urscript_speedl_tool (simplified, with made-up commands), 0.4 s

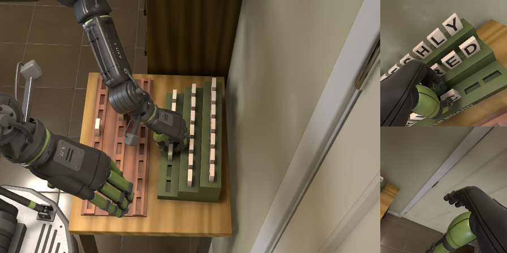R -115 746 369, 0 100 0, 99 0 -13, 96, tips 15 -12 123, 21 106 124, 4 106 125, -13 107 122, -28 104 102. L 19 1174 703, 3 100 -1, -100 3 3, 7, tips 15 -32 124, 15 -64 125, 7 -45 66, -10 -42 59, -22 -41 53. Base. Camera 1235, 5 83 55, 100 -6 0

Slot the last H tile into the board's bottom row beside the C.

right: speedl(in_tool([0.001, 0.000, 0.000, 0.00, 0.00, 0.00]), a=5)
right: rq_move(0)
right: set_thumb([0.000, 0.000, 0.000])
right: set_index([0.000, 0.000, 0.000])
right: set_middle([0.000, 0.000, 0.000])
right: set_ring([0.000, 0.000, 0.000])
right: set_little([0.000, 0.000, 0.000])
left: speedl(in_tool([0.064, 0.093, -0.091, -0.03, -0.01, -0.02]), a=5)
left: rq_move(220)
left: set_thumb([0.000, 0.009, 0.000])
left: set_index([0.000, -0.002, 0.000])
left: set_middle([0.000, 0.004, 0.017])
left: set_ring([0.000, 0.004, 0.014])
left: set_little([0.001, 0.003, 0.013])
set_base([0.000, 0.000, 0.000])
